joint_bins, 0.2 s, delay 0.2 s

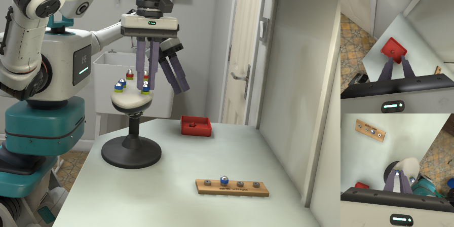R joints 153 42 -119 105 -44 97 122, 357 -205 224, 0 0 -100, -93 -37 0, 17. L joints 118 52 -90 128 90 -84 -52, 442 158 140, 50 -11 -86, 65 -61 45, 30. Torso joints 296. Base. Camera 461 -1227 450, -3 96 -28, 100 6 8

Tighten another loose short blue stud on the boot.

128 128 128 128 128 128 132 0 128 128 128 128 128 128 128 60 128 128 128 128
